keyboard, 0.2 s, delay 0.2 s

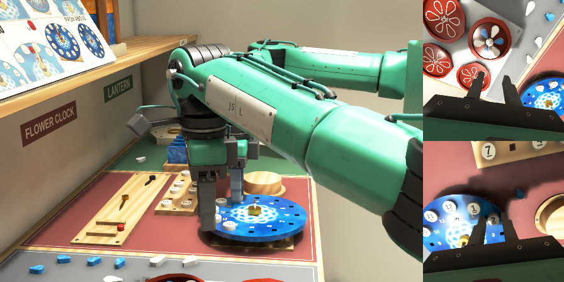R 43 383 986, 1 100 0, 16 -1 99, 30. L -15 298 681, 0 100 0, -11 0 99, 36. Base. Camera 435, -1 26 96, 100 3 0

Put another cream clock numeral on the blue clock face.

R> a22 f3 w37
